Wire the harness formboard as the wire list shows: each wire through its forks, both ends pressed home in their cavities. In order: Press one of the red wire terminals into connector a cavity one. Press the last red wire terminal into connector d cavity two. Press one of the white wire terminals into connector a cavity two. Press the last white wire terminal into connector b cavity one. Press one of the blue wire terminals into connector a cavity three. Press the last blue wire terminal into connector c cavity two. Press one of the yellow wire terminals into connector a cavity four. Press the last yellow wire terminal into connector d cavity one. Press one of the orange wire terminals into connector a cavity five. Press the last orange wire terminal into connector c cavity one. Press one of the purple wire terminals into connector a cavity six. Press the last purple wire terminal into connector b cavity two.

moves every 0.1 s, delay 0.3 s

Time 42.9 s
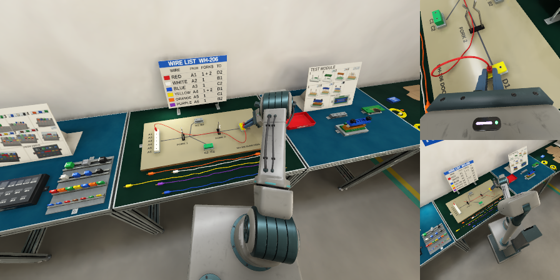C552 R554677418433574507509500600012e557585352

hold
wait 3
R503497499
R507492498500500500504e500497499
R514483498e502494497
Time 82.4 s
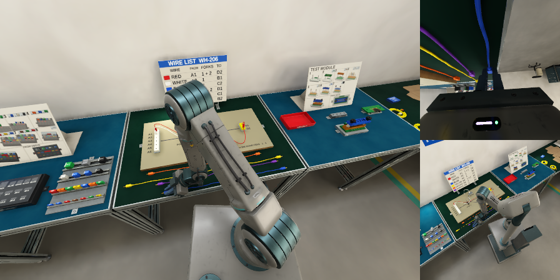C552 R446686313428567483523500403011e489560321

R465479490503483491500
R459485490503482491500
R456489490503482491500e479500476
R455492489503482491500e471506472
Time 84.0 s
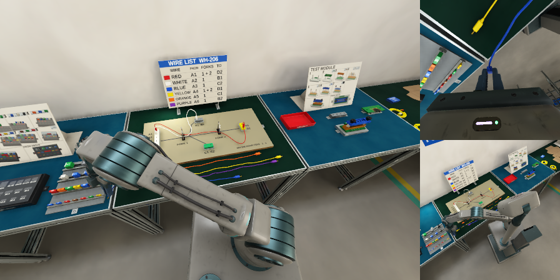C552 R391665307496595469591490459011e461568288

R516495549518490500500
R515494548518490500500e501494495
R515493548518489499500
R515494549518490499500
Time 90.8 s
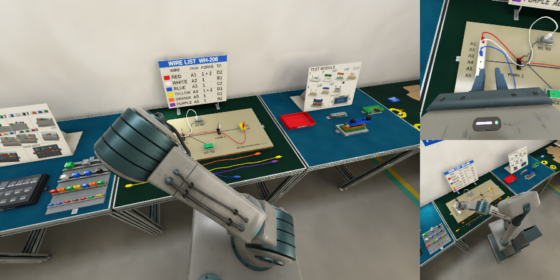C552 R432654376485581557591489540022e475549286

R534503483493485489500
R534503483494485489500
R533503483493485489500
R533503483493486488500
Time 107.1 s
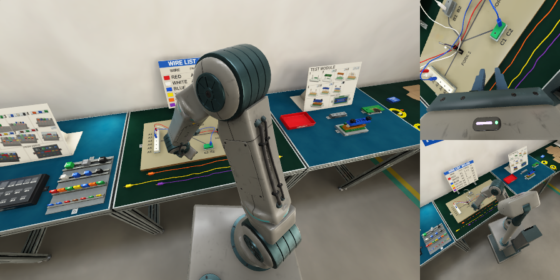C552 R471661355506590542573525436022e508535305

R466509484488507515500
R466509483488506515500
R466509483488506516500
R466509483488506516500
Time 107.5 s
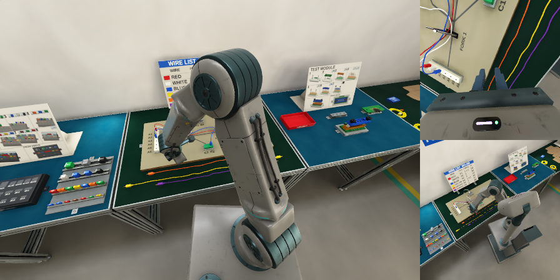C552 R457665348491595529558529424022e508538310

R466508484488506516500
R466508483488506515500
R467508483487506515500
R467508484487505516500
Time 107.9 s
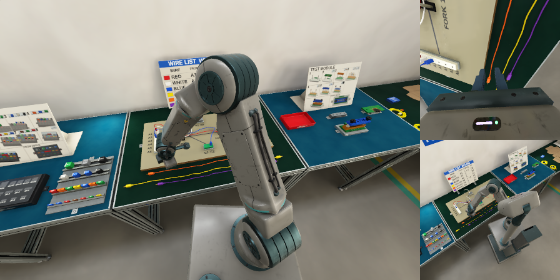C552 R445669342475595516546527415022e509542316

R467507485488505516500
R466507484488506516500
R466507483488506516500
R467507484488506515500
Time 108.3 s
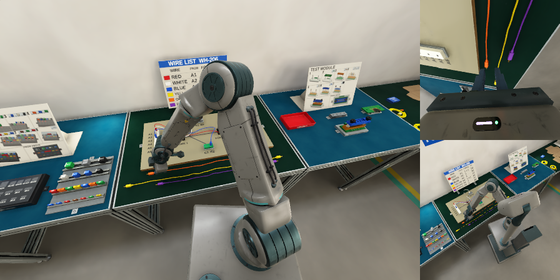C552 R431672335456590502534519408022e510550325

R469506485489505514500
R473504487490505513500e497528518
R479503490492504511500
R489502495495502506500
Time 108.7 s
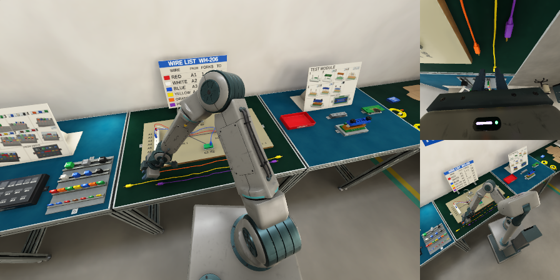C552 R417675329438578492522509403022e508559333

hold
hold
R500500500
hold
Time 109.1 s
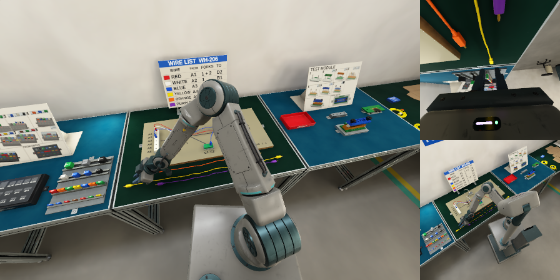C552 R408676324427567487517500401022e507569339

hold
hold
R488511497500498500500
R476521494500495500500
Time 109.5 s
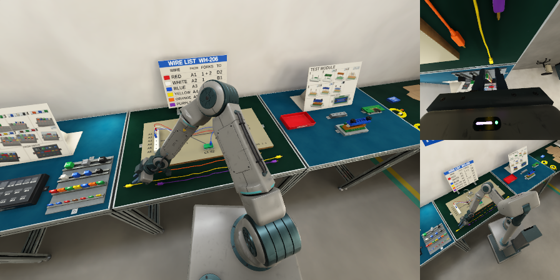C552 R408676324427567487517500401022e507569340

R472525494
R478520496501498500497
R486513496
R491508498
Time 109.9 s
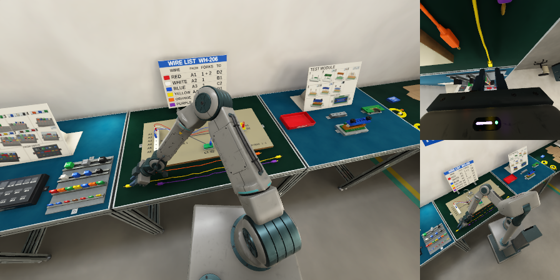C552 R402682323428567484521499402022e503574341

hold
hold
hold
R500500499500500500496
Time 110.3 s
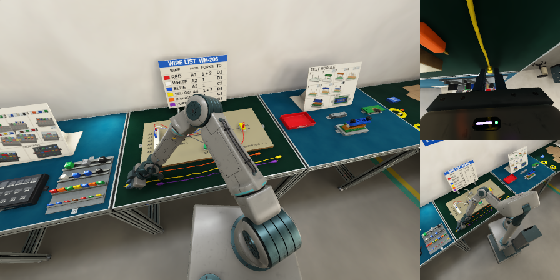C552 R396687322428567484522500402019e496581340

hold
R500500500
hold
R500500500500500500496
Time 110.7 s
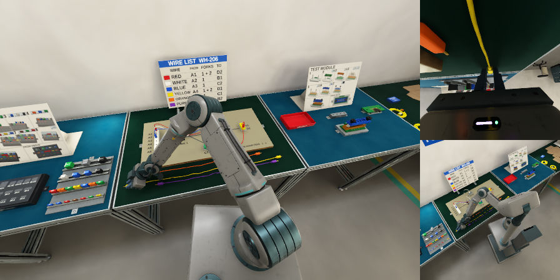C552 R396687321428567484522500402015e496581340

hold
hold
R500500500500500501494
R500500500500500501494
R501500500500500500494
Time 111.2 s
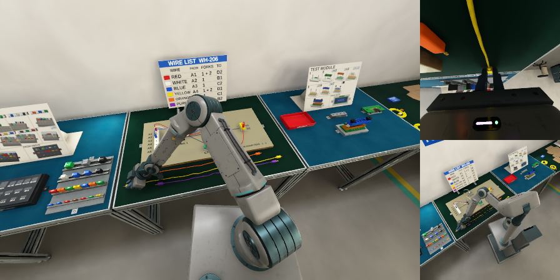C552 R396687321428567484522500402012e495581340

hold
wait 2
R498496499501499499500
R496491499503497497500
R492484497507494495500
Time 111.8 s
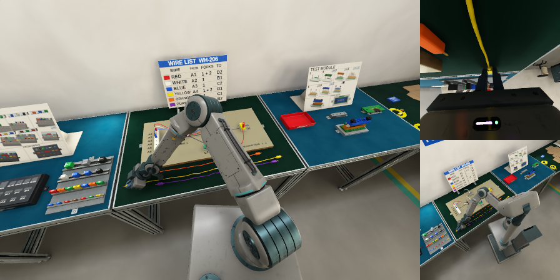C552 R396687321427567484522500402011e496581340

R489479496510492494500
R484475495512490493500
R481475496513489491500
R478476496514489490500e484487481
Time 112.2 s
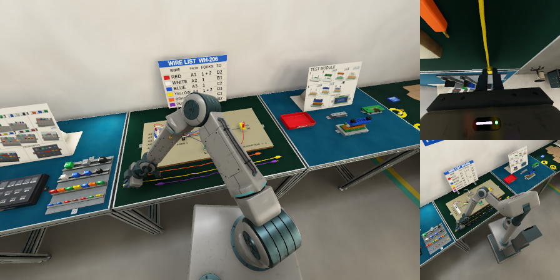C552 R393681320432572485529507405011e493575336

R476478497514488491500e481491481
R477479499514488491500e482496483
R482482504514488491500
R491485512514489491500
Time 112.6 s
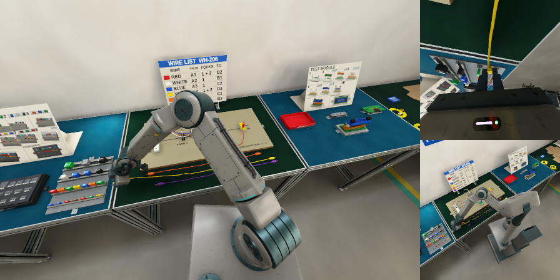C552 R386673319443581489543519412011e489571331

R501488518514489491500
R511492525514489491500
R516494529514488491500
R519495531514488491500
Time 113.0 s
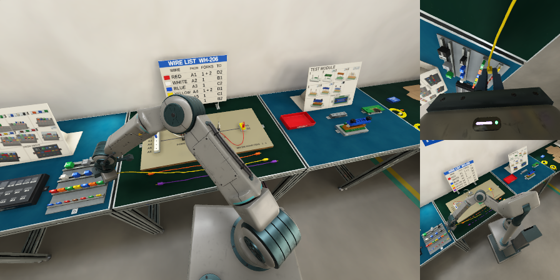C552 R380666321455589498560529425011e483570325

R519495531514489491500
R520495532514489491500
R520495532514489491500
R520495532514488490500
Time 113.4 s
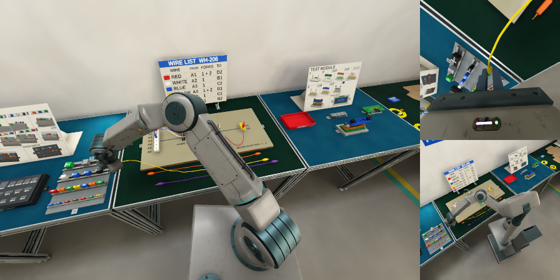C552 R386663333466593509575533443011e485568325

R519495532514488490500e502493497
R519494533514489491500e503493497
R519494532514489491500e504493497
R520494532514488491500e504494498
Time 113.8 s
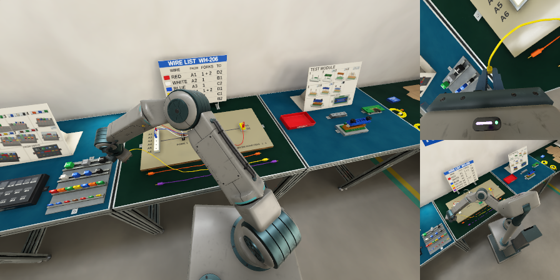C552 R394661346475594523587532464011e487566325

R520494533514488491500e504493498
R520495533513489491500
R520497533513489491500
R519501533514489491500
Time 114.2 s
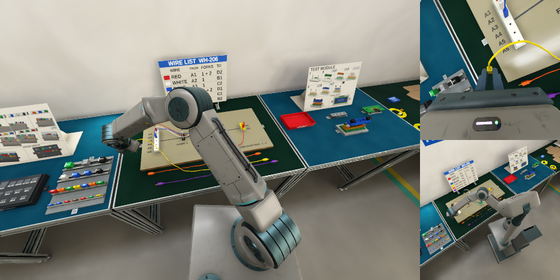C552 R403659362482590540596525488011e489563324

R519505532514488491500
R518510530514489491500
R517513529513490492500
R513516523510492494500
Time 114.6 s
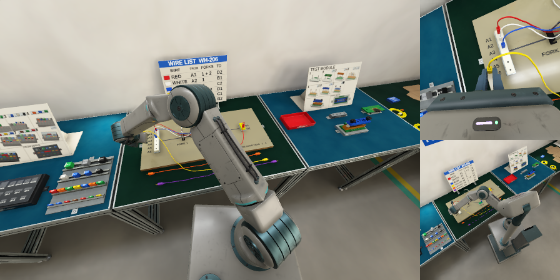C552 R410659374485584553599515505011e490562324

R509517516507494495500
R505515508504496497500
R502512503
hold
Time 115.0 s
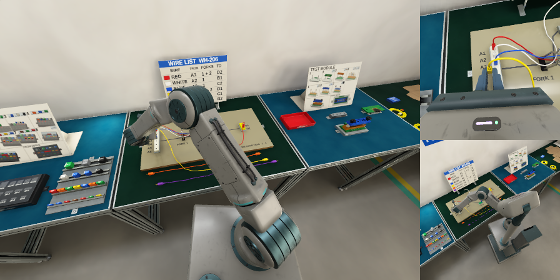C552 R416665385486575564598501520011e488565325

R500502500
hold
hold
hold
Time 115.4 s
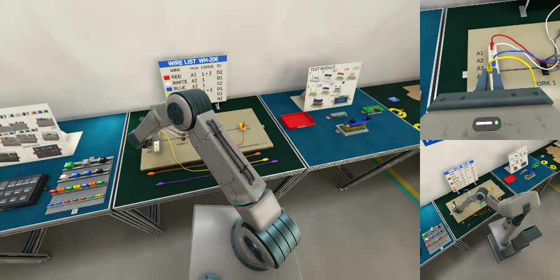C552 R416669386485574565598500522011e487567326

R506505501
R510511502
R509512502
R504510501
R501509500
R500509500
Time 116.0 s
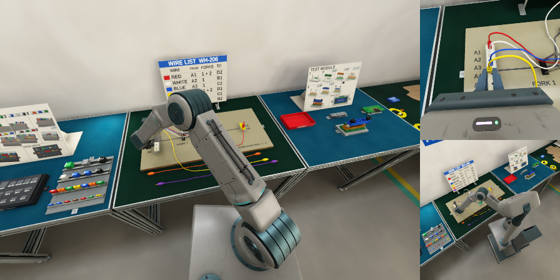C552 R419671387485574565598500522011e487567327

R500506500
hold
hold
hold
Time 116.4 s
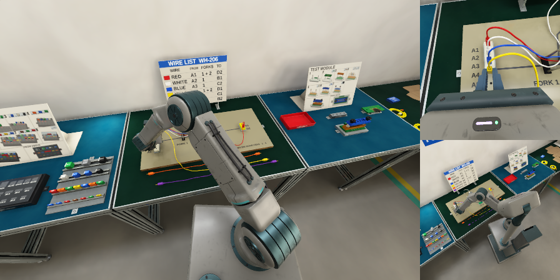C552 R419675387485574565598500522011e486569328

R500506500
R500510500
R500512500
R500513500
R500513501
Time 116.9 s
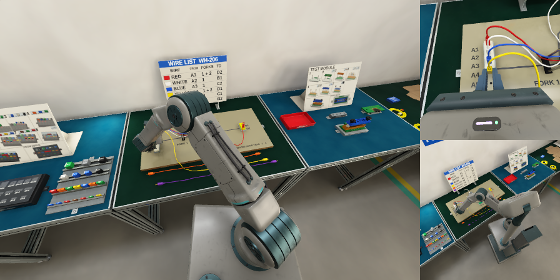C552 R419675387485574566598500522011e486570328

hold
hold
R500504500
R500499500
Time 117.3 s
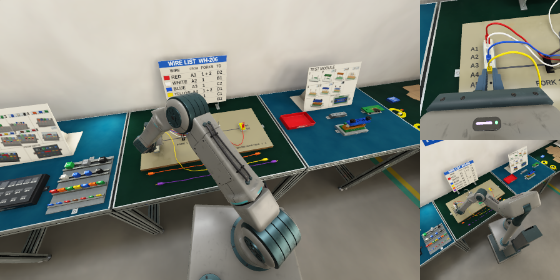C552 R419677387485573566598500522011e485571328

R500498500
hold
hold
R500498500500500500510
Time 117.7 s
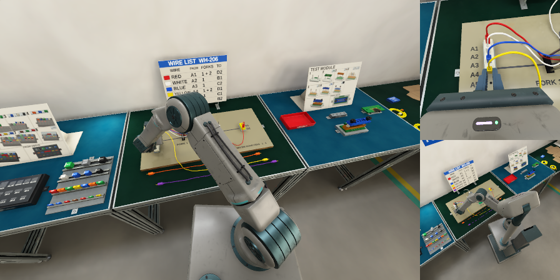C552 R419676387485574565598500522011e486570327

R500498500501500501504
hold
R501501500500500500500
hold
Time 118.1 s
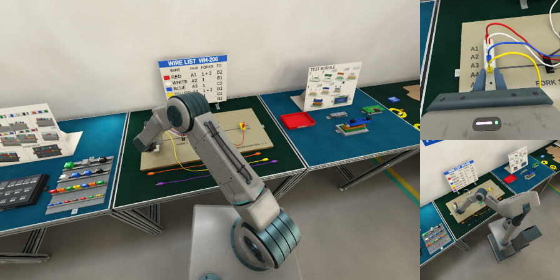C552 R419676387485575565598500522021e486570328

hold
hold
R501496496
R502491493500500500504
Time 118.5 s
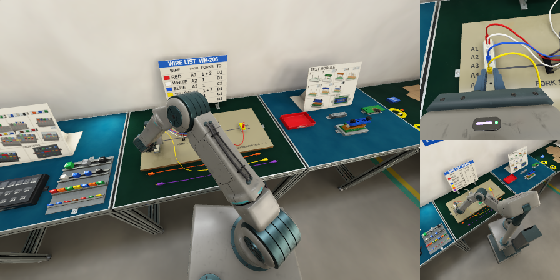C552 R419676387485574565598501522015e486570328

R503481488
R504472484500500500505
R506464481
R507460482500499499500
R511463485500496500500
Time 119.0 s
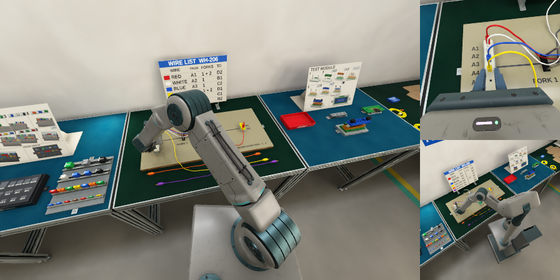C552 R420671383485574565598501522022e488564325

R516471488500492501500
R524484492500487501500
R529494494499483501500
R532500495499481502500
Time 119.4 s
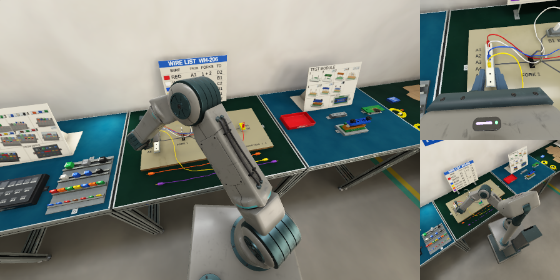C552 R424656377482574565597501526022e496551318

R533501495499481502500
R534502494498481502500
R534503493498480502500
R534503494499480502500
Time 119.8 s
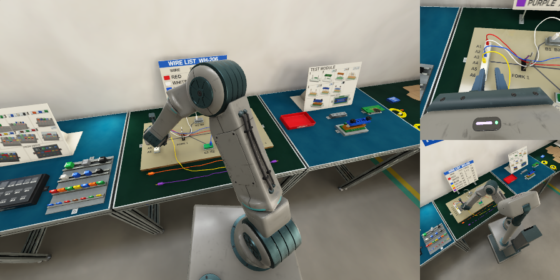C552 R434653374468574560589502545022e506544317

R534502494499480502500
R533501494499480502500
R533501494499481502500
R534501494500481502500
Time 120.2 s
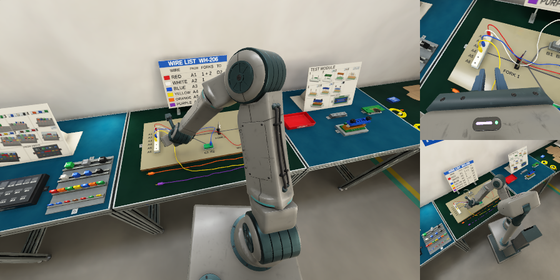C552 R448654372452574547574505568022e526542323

R535501494500482500500
R536502494499484496500
R536503494498487492500
R537504495498490487500
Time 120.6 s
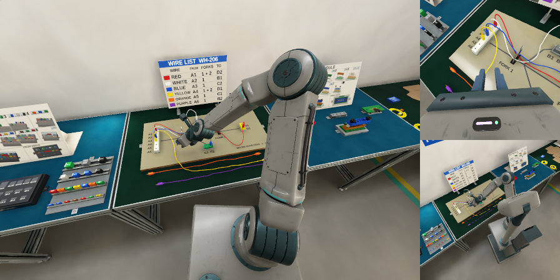C552 R462655369439573531553507585022e552547328

R539505496499492484500
R539505496499493482500
R540505496499494481500
R540505496499494480500e468479480
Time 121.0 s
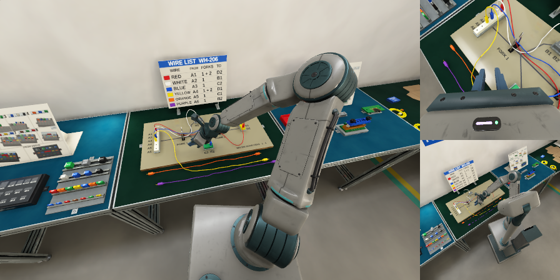C552 R477656367443580518536504593022e563546324

R540506496499494481500e468483484
R540508496499494481500e471489489
R540509497499494481500
R539510496499494480500
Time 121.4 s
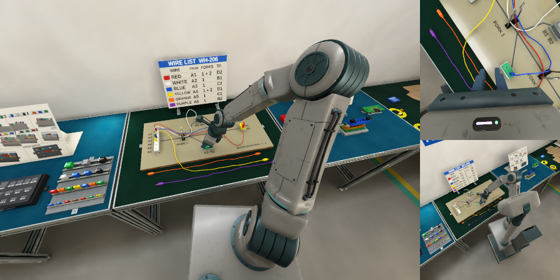C552 R495659365467593513525496597022e551536315

R539511497499494480500
R539511497499494481500
R539511497499494481500
R539511497500494481500
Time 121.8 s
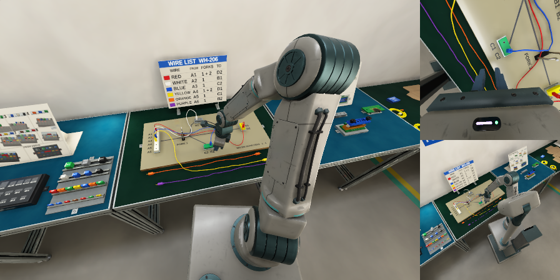C552 R512663364491599510515492599022e541534313

R538511497500494480500
R538510497499494480500
R539509497499493481500
R539509497500493481500
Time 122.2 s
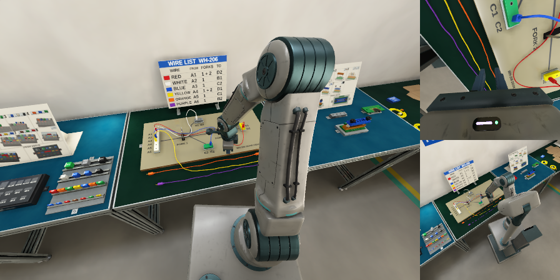C552 R526667363513599509505490599022e535535314

R538509497500494481500
R537509498499494481500
R538509498499494481500
R537509498500493481500
